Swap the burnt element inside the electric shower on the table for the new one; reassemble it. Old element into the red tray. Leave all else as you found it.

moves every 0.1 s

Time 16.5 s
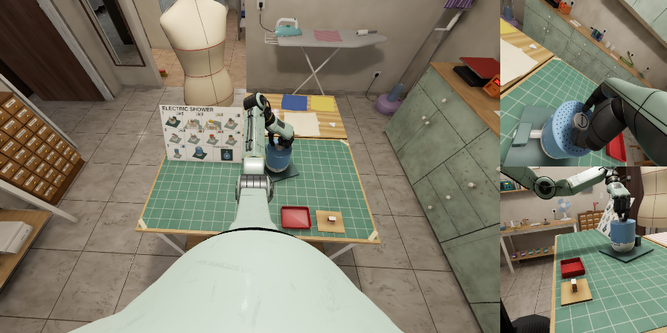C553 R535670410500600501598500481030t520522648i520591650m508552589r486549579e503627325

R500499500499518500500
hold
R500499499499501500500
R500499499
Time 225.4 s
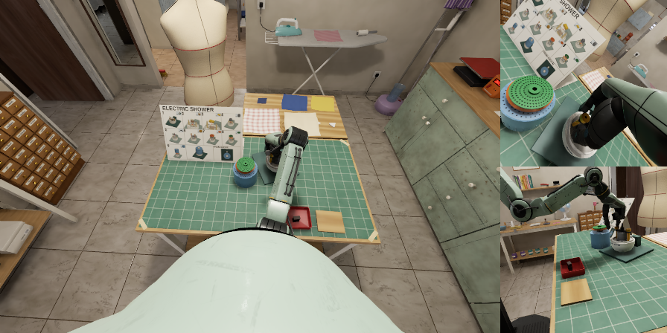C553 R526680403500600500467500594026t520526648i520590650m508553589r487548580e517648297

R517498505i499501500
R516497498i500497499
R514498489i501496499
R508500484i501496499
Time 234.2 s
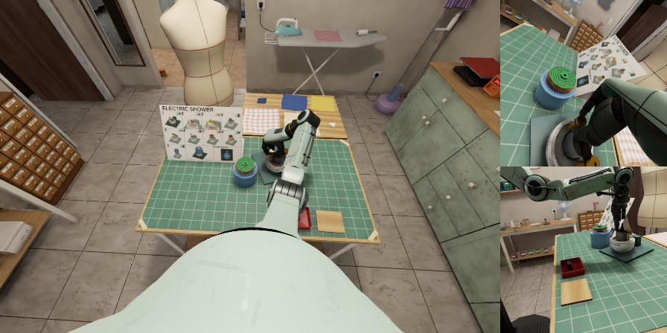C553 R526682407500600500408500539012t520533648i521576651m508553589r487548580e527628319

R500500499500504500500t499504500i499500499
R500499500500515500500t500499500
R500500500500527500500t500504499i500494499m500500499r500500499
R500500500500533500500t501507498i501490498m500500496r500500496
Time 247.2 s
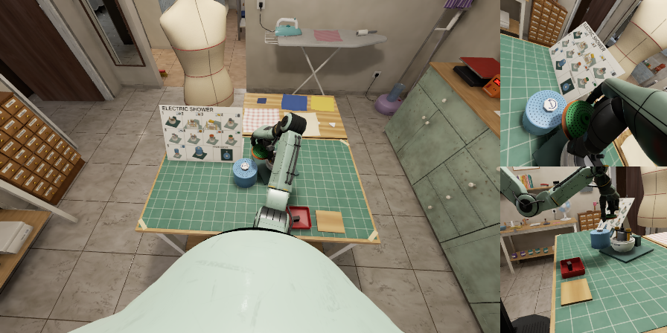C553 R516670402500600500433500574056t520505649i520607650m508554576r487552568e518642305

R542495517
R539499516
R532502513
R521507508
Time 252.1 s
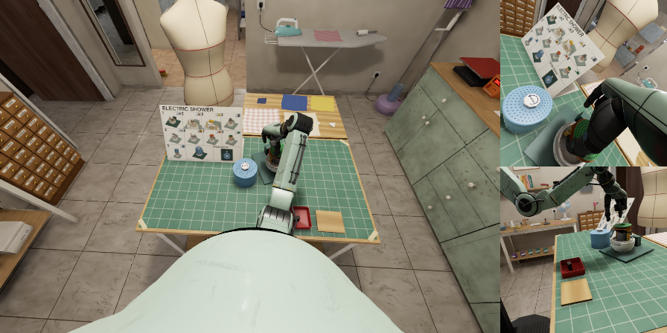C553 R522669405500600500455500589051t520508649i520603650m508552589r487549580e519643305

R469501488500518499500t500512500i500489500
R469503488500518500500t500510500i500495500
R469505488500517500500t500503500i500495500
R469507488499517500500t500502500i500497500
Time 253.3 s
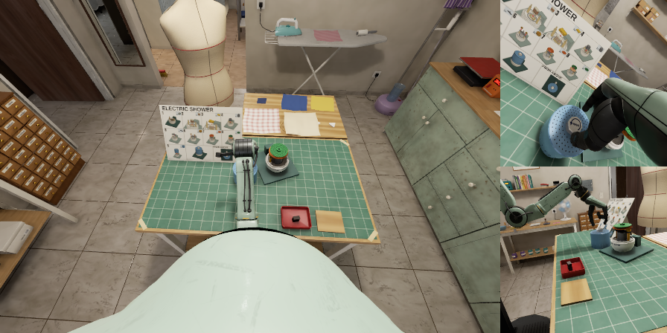C553 R493681394500600500510500600034t520519649i519592650m508552589r487549580e499655284

hold
R500501499500501500500
R500510500500503500500
R501519500500505500500
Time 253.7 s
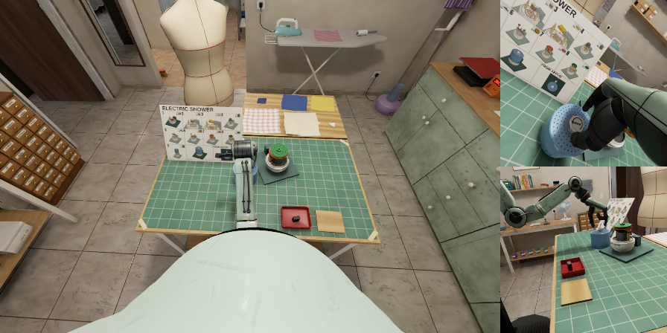C553 R493684394500600500513500599034t520519649i520592650m508552589r487549580e499655283

R501520500500504500500
R500516500500502500500
R500508500
hold
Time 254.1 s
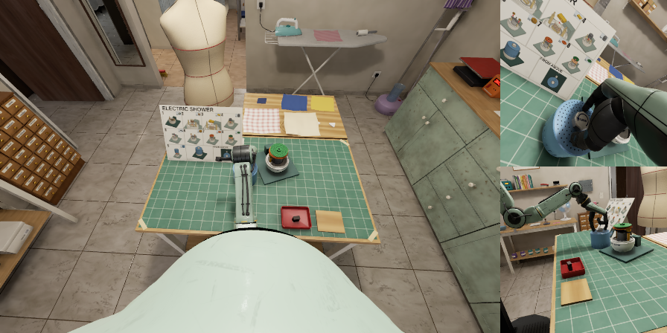C553 R493689394500600499516501599034t520519649i520592650m508552589r487549580e499656281

hold
Rt500502500i500499500
R500500500t500505500i500495500
hold
Rt500505500i500495500
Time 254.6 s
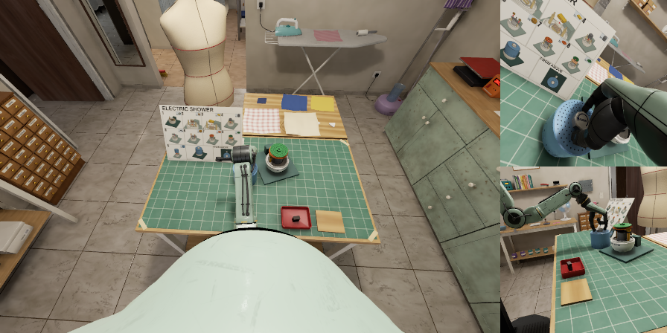C553 R493689394500600500516500599028t520524649i520588650m508552589r487549580e499656281

Rt500504500i500495500
Rt500504500
Rt500504500i500495500
Rt500504500i500499500
Rt500505499i500495499
Rt501515496i502484496m500500497r500500497
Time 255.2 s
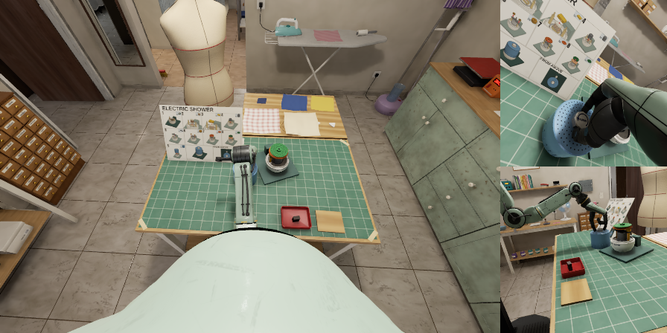C553 R493689394500600500516500599022t520528649i520586650m508552589r487549580e499656281

Rt502525493i504474493m500500496r500500496
Rt502527492i504473492
R501498500t502527492i504473492m500500496r500500497
R501488500t502524493i504476493m500500496r500500497
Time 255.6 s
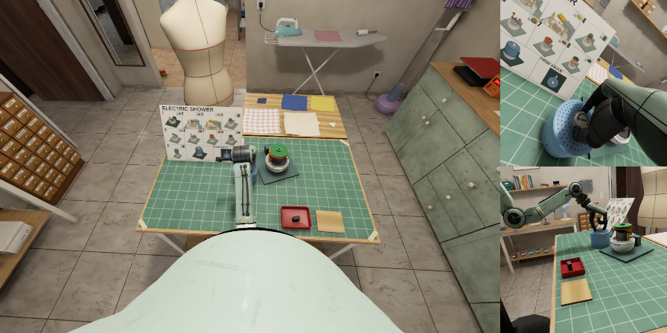C553 R494689393500600500516500599020t520529648i520583650m508552585r487549575e499656281

R502475501500499500500t501516496i502483496m500500496r500500497
R507462503500495500500t501517496i503482496m500500496r500501497
R512453505500491500500t501514497i502485497m500500496r500501497
R516450507500490500500t501518496i502482496r500501497
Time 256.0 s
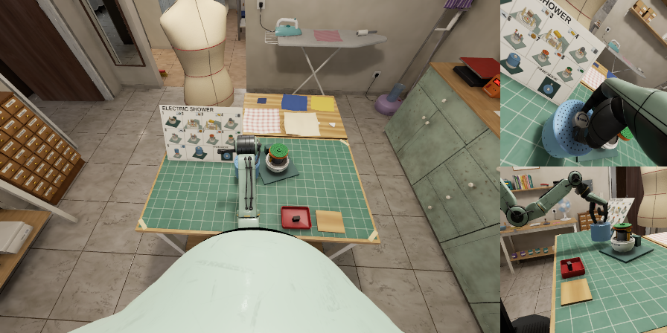C553 R496674395500600500509500600020t520529648i520584650m508553580r487549572e500654287

R517451507499489500500t502520495i503479494m500501497r500501497
R518451507499488500500t502523494i504476493r500501497
R519453508500487500500t502526493i504474492m500501498r500501498
R522462509500485500500t502527492i504473492r500501499
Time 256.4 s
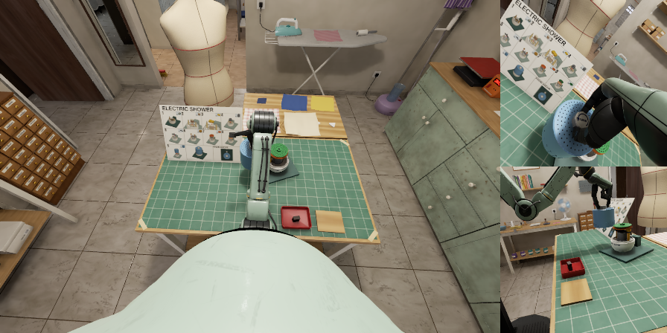C553 R504653398501600501491500600020t520529648i520583650m508554577r487551568e506647300

R525472510499483501500
R526482510499482501500
R526490510500482500500
R526494510500482500500
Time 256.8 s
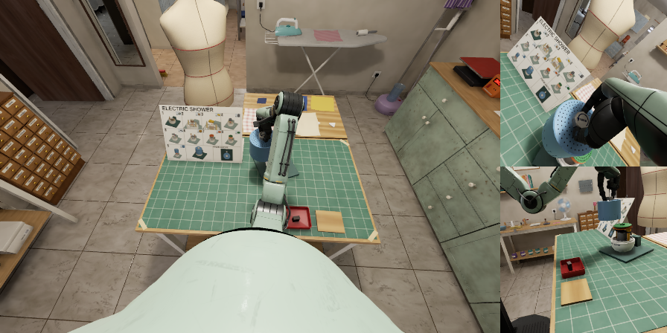C553 R515644402500600500464500593020t520529648i520583650m508554576r487551568e515639310

R526496510500483500500
R526496510500483500500
R526496510500483501500
R525497510500483501500
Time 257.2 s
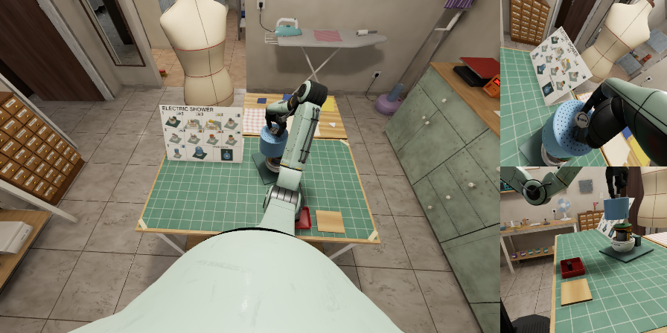C553 R527643407500600500440500580020t520529648i520583650m508554576r487551568e525631317

R524500509500484500500
R517506506500489500500
R509511503501494500500
R503509501
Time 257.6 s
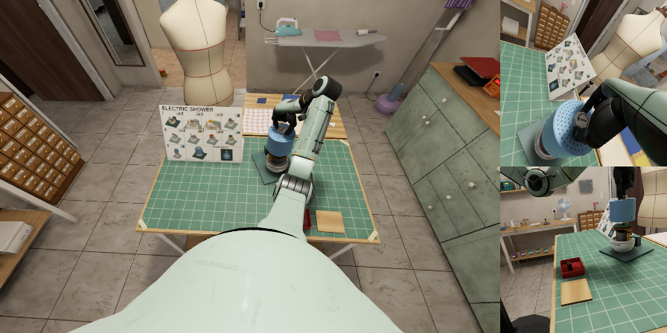C553 R535645410500600500427500568020t519529648i520583650m508554576r487551568e531624321

R500502499500499500500
hold
R500499500
R500501500
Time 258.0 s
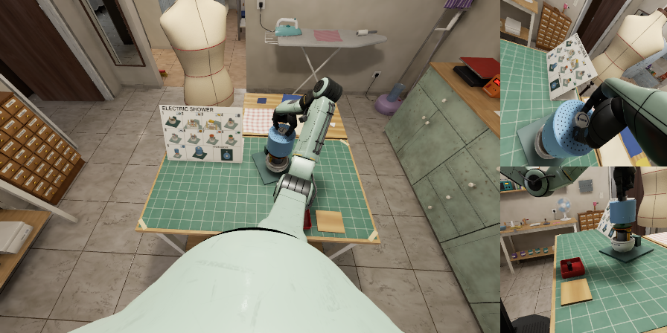C553 R535646410500600500426500567020t519529648i520583650m508554576r487551568e531624321

R499507499500496500500
R498514498500491499500
R499516499500487500500
R499515500500484500500
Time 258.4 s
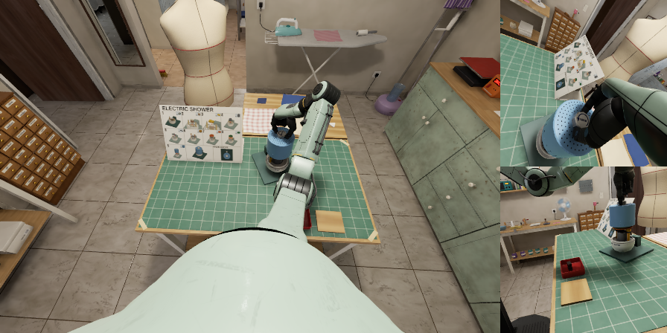C553 R535651410500600500418500558020t519529648i520583650m508554576r487551568e532623322

R501514500500483500500
R500514499500483500500
R500513499500483500500
R500514500500483500500
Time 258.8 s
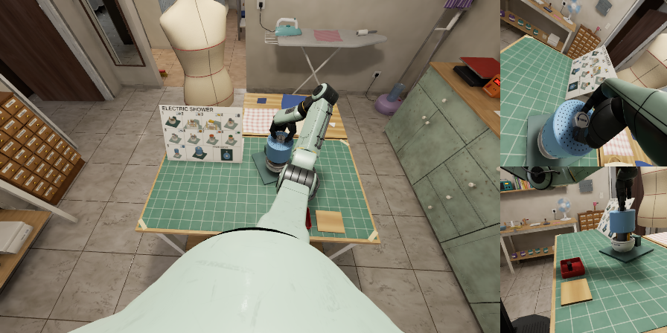C553 R535658410500600500406500534020t519529648i520583650m508554576r487551568e533617326

R500514500500483500500
R500514500500484500500
R500513500500485500500
R500512500500486500500
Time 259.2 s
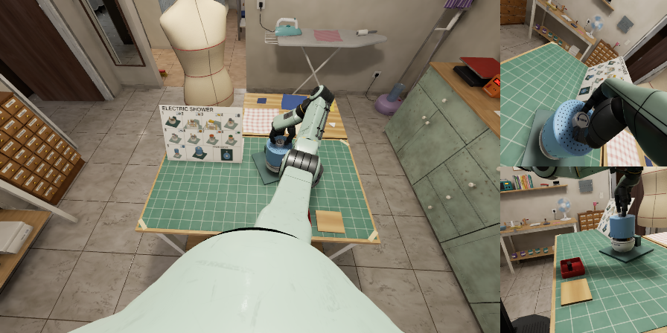C553 R535665410500600499400500509020t519529648i520583650m508554576r487551568e534607332

R500510500501490500500
R500509499501495500500
R501507499
hold
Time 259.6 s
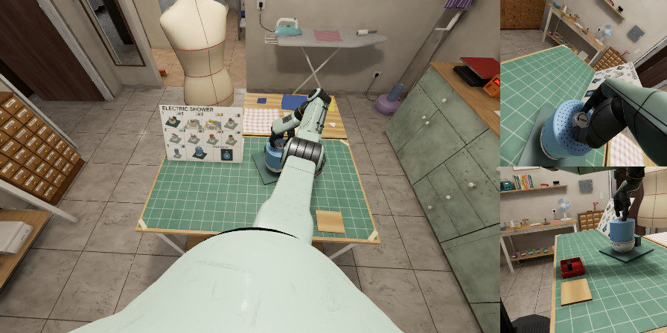C553 R535669409500600500400500499020t520529648i520583650m508554576r487551568e535600335

R500500500
Rt504528492
hold
R499500500499503500500t504527493i504475493
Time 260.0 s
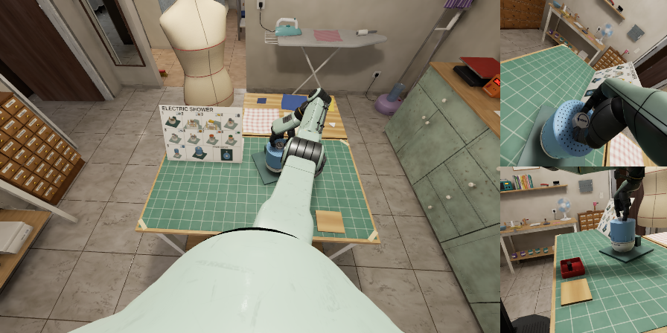C553 R535669410500600500400500499020t519528648i520583650m508554576r487551568e535600335

R499500500499509500500
R499500500500513499500
R499500500500513500500
R499501500500513500500
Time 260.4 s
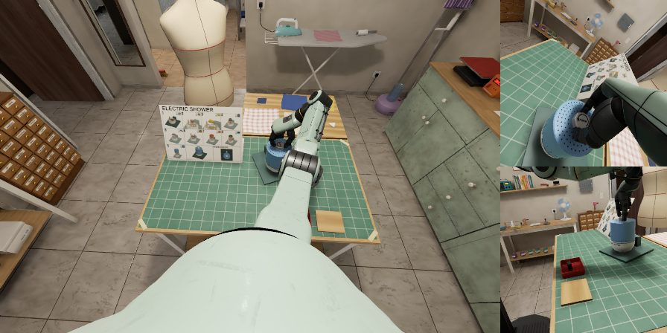C553 R535669410500600500401500516021t519528649i520582650m508554576r487551568e534610331

R499501500500514500500t504526493i504477493
R499501500500518500500
R499501500500523500500
R499501499501527500500
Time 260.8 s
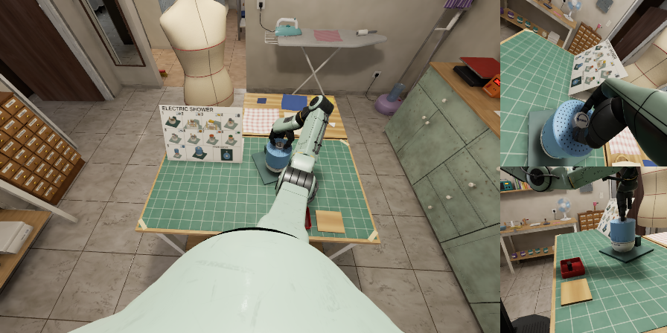C553 R535669410500600499409500542021t519528649i521582650m508554576r487551568e532621323

R499501499501532500500
R499501500500536500500
R499501500500537499500
R499501499500538499500
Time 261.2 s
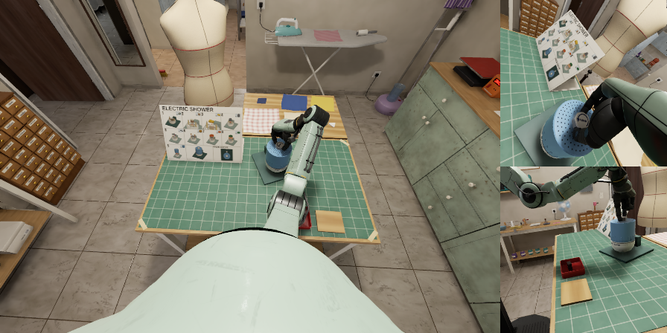C553 R535669410500600500443500582021t519528648i521582650m508554576r487551568e526636311

R500501499500538500500
R500501500500537500500
R499501499500536499500
R499501499500536499500
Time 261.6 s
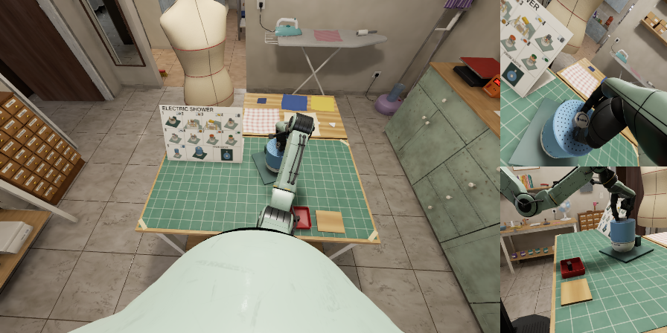C553 R535669410500600500496500600020t519529648i521583650m508554576r487551568e518644304

R499501499500536499500t506525493
R499501499500536499500
R499501499499536499500
R499501499499537499500
